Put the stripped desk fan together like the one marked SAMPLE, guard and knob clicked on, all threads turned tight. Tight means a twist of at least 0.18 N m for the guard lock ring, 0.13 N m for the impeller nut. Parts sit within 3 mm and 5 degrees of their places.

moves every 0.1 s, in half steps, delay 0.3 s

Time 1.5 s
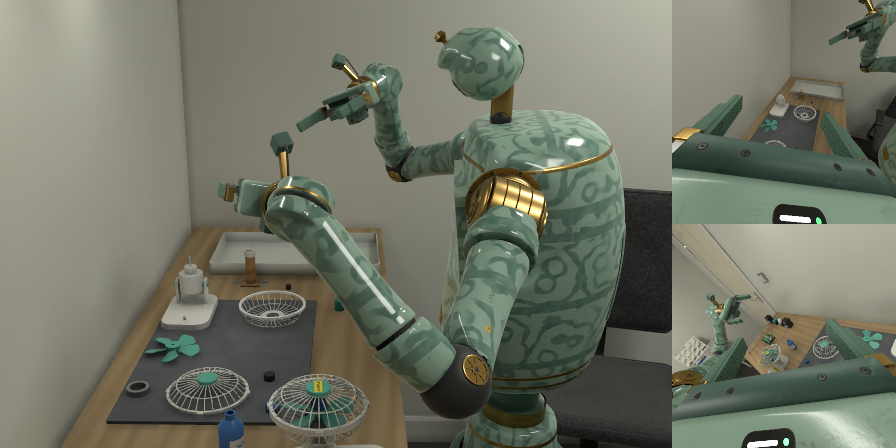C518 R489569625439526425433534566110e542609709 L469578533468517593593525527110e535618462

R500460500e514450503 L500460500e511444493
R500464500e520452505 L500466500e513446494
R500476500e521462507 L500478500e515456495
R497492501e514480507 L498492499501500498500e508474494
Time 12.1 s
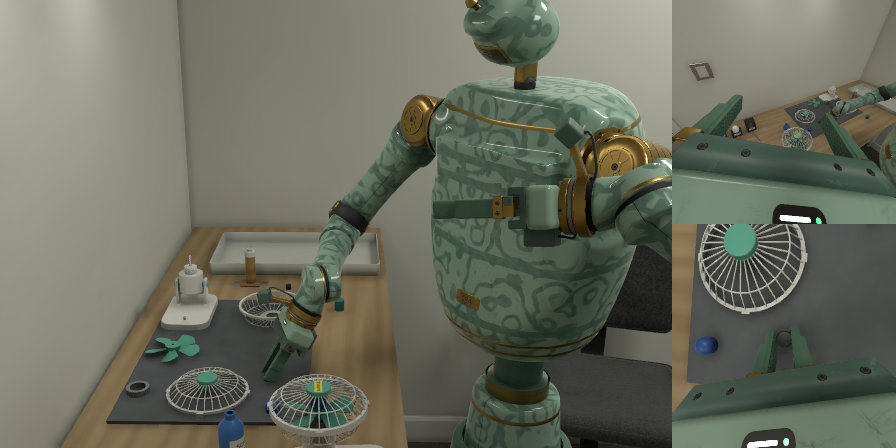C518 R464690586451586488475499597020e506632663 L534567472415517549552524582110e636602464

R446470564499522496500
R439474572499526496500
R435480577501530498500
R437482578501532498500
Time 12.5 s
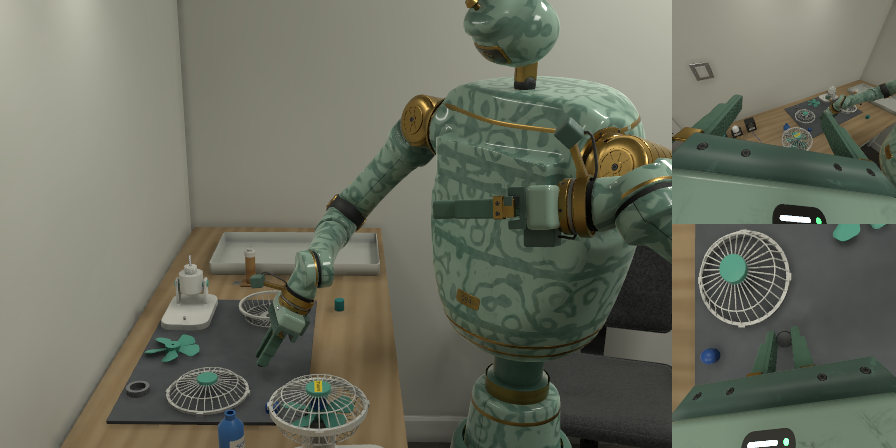C518 R458683593451587493485500599020e503627668 L534567472415517549552524582110e636601464

R434486579501534498500
R434488579502534501500e494484513
R434490581502534501500
R436494579501534503500
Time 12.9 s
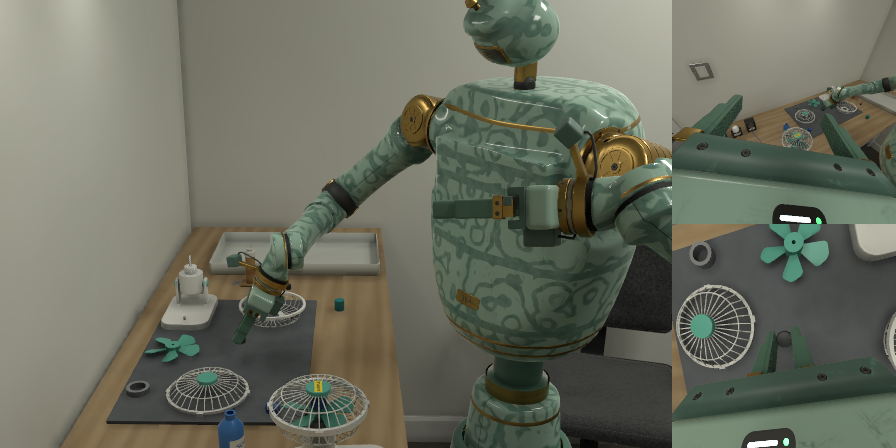C518 R443679611453588505510500600020e500621673 L534567472415517549552524582110e636602464

R437496578501532503500
R440498574501528503500
R445502568501524504500
R455506556501520504500
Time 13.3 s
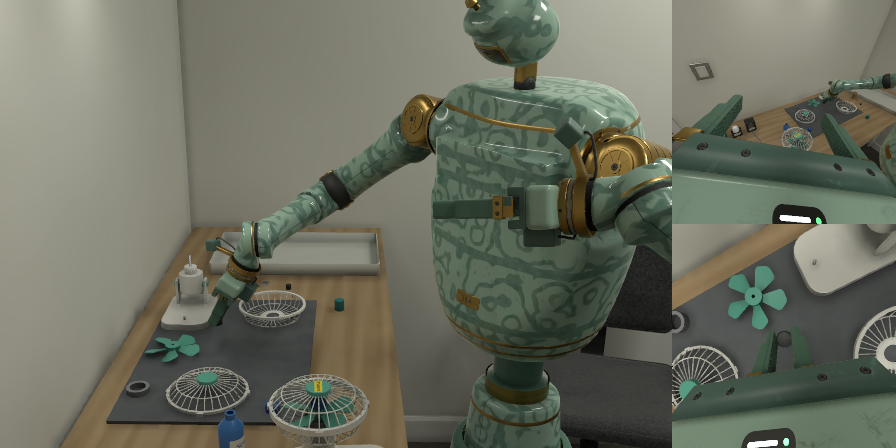C518 R431678626455588515531499595020e498618675 L534567472415517549552524582110e636602464

R464510543501514503500
R474512531501510503500
R485514518501506503500
R492512510501504503500
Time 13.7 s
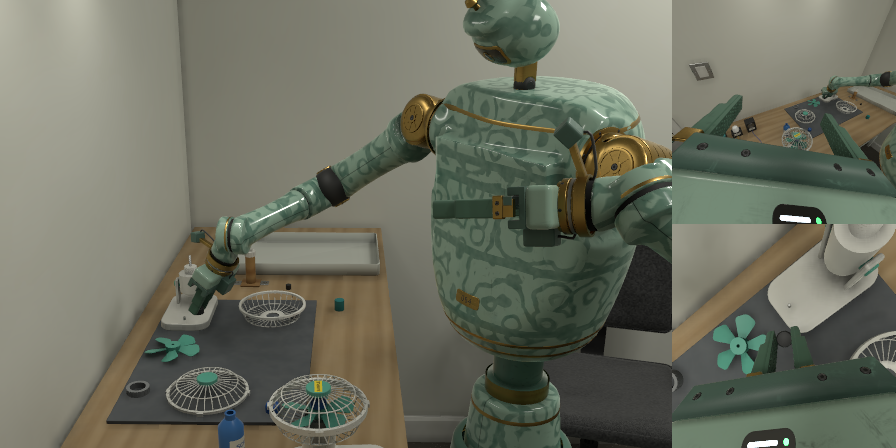C518 R420679640456587523546499589020e496617674 L534567472415517549552524582110e636601464

hold
hold
R502500501
hold
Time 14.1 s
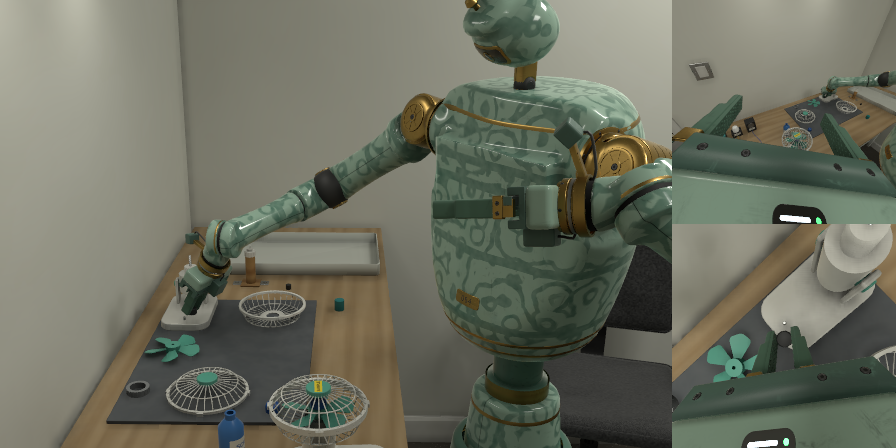C518 R416682643456586526550499586020e496617672 L534567472415517549552524582110e636601464

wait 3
R492500506
R484504509
R481506512
R483506511
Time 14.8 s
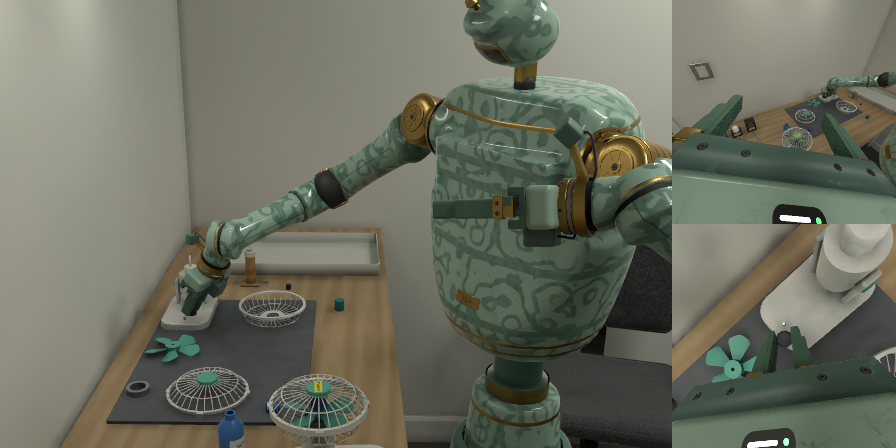C518 R417682643456586526550499587020e496617672 L534567472415517549552524582110e636601464

R487506508
R491508507
R496510505
R499510502
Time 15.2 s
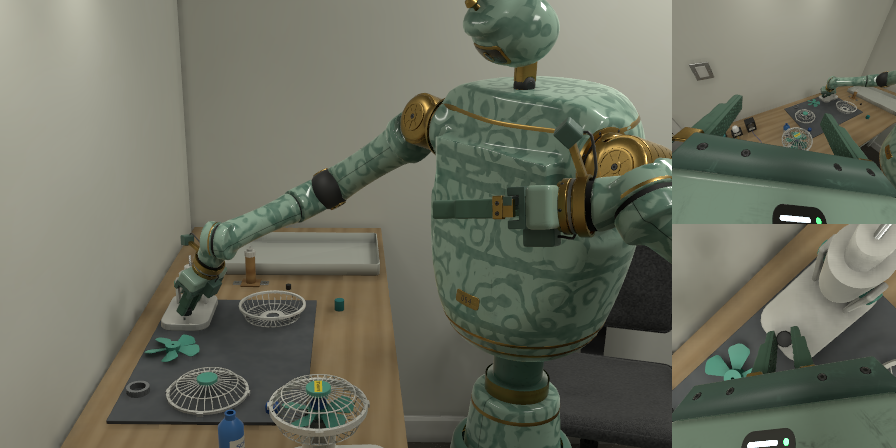C518 R413683646456586526550499587020e495617671 L533567472415517549552524582110e636601464

R500510500
R500510500
hold
hold
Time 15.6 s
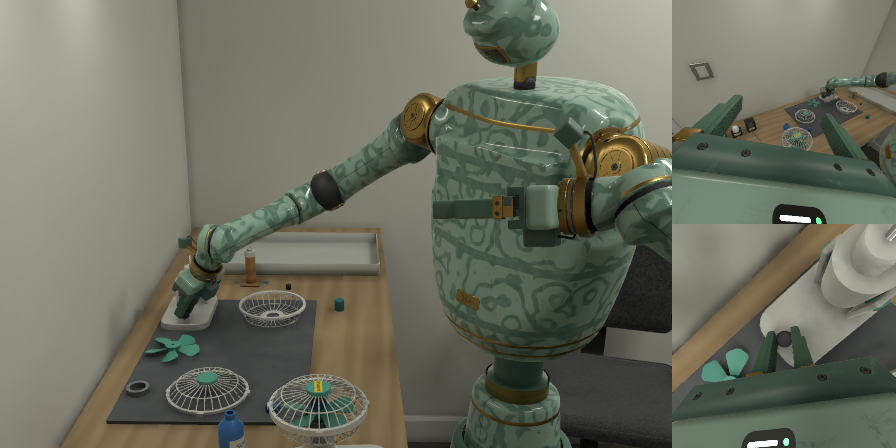C518 R412686646456586526550499587020e494618670 L534567472415517549552524582110e636601464

hold
R500508500
R500516500
R502524501
R502530501
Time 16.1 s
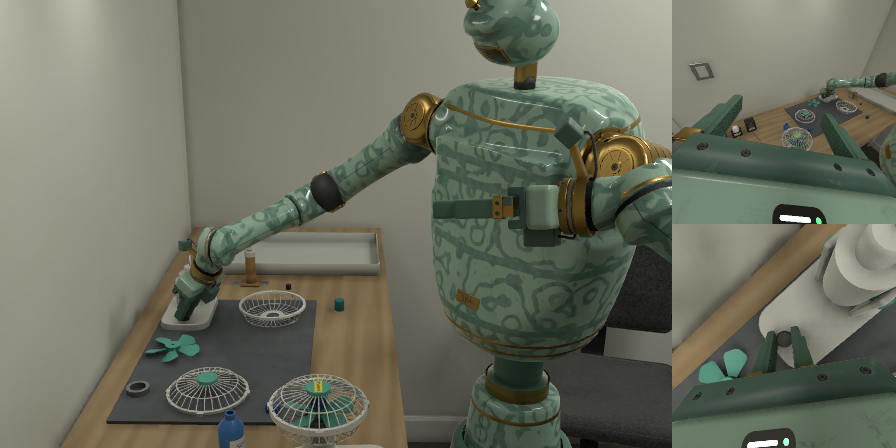C518 R412687646456586526550499587020e494618669 L534567472415517549552524582110e636601464

hold
hold
R502520501
R502510501
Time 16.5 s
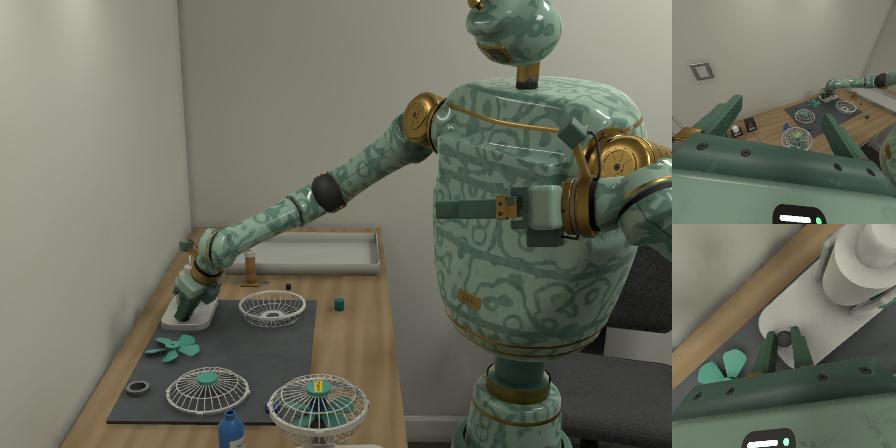C518 R412687646455585527550500587020e495619668 L534567472415516549552524582110e636601464

R502504501
R500498500
hold
hold
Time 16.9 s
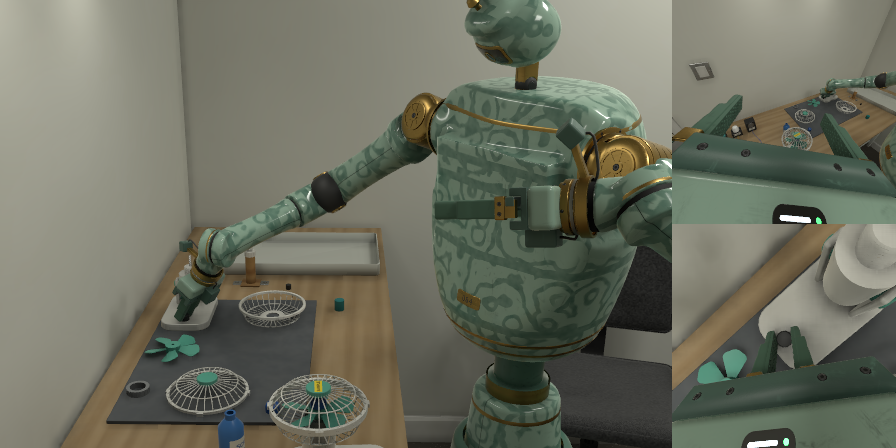C518 R412687646456586527550499587020e494619669 L534567472415517549552524582110e636602464

hold
hold
R501496498
hold
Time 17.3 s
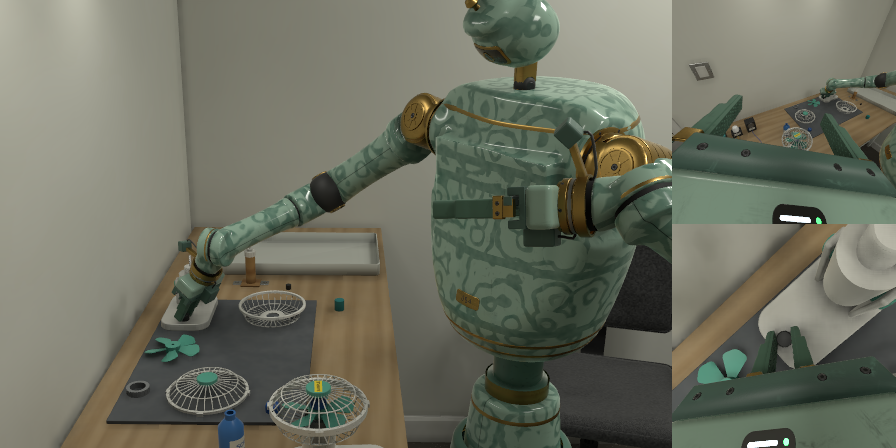C518 R412687646456586527550499587020e494619669 L533567472415517549552524582110e636601463

hold
hold
R500498500500502500516
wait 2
R502500501
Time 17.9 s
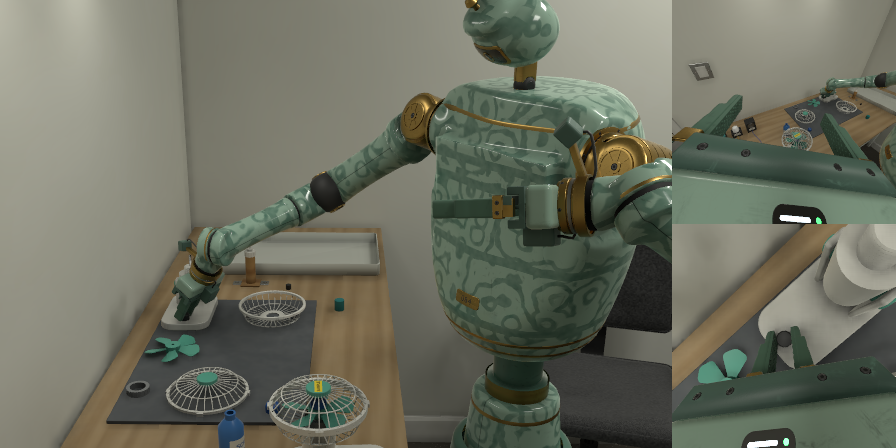C518 R412687646457586527550499586026e494618669 L533567472415517549552524582110e636601463

hold
hold
hold
R507482498500496500500
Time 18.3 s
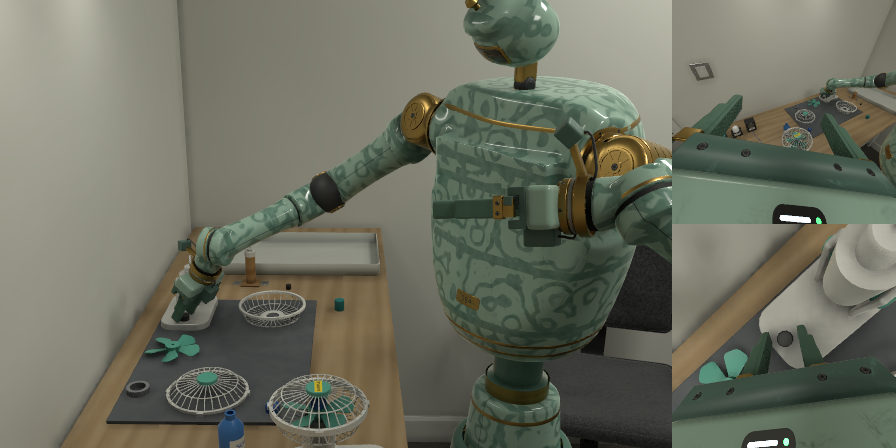C518 R412687646457586527551499586036e494618669 L534567472415517549552524582110e636601464

R519466494503494499500
R544462490506488496500
R568470488509482493500
R587476488513474492500
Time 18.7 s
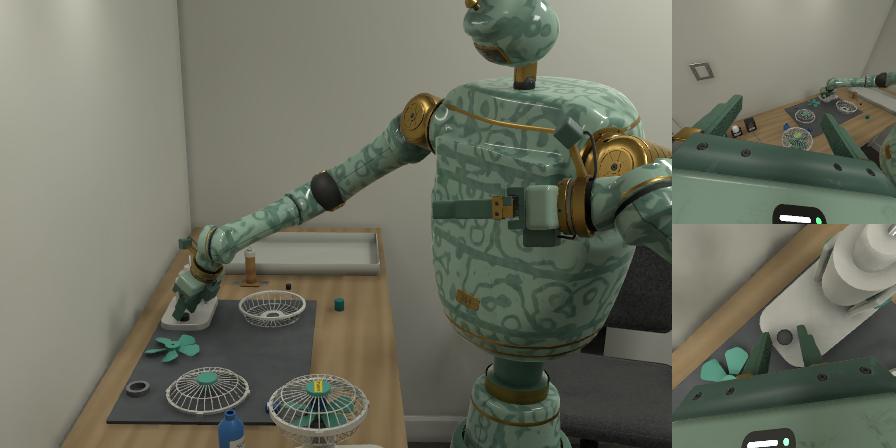C518 R413683646456586526549498587036e495617671 L533567472415517549552524582110e636601464

R596480485514470490500
R600486486515470488500
R598488486517470489500e520478534
R598492487517468489500
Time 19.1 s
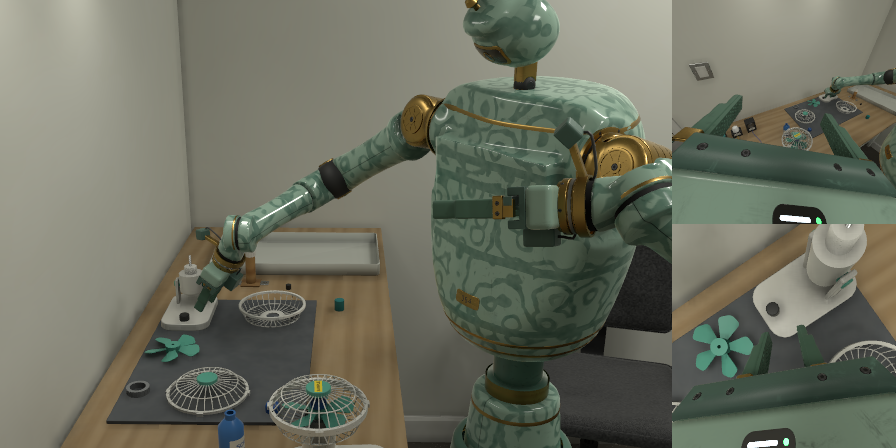C518 R430677643456586526533489594036e499612682 L534567472415517549552524582110e636602464

R598496487515470488500
R591500489515474488500
R580502490512478491500
R566506493509482493500
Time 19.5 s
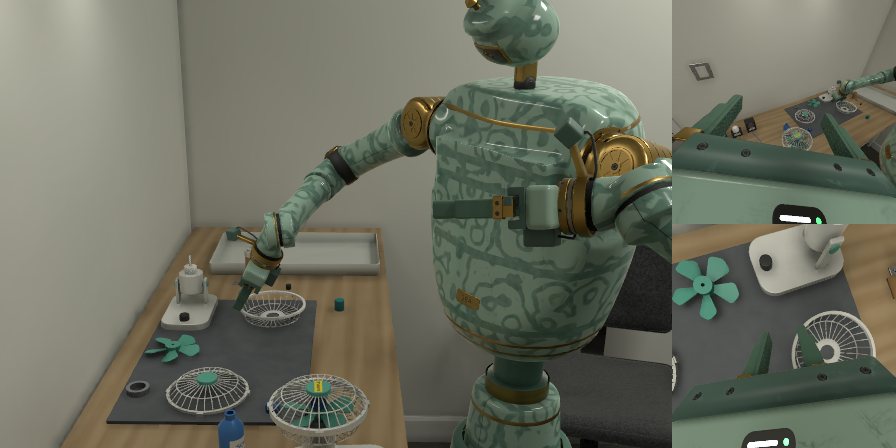C518 R453675639457587525508475597036e503606689 L534567472415517549552524582110e636601464

R548508496506488496500
R530512500503492497500
R513512500503496499500
R504508501
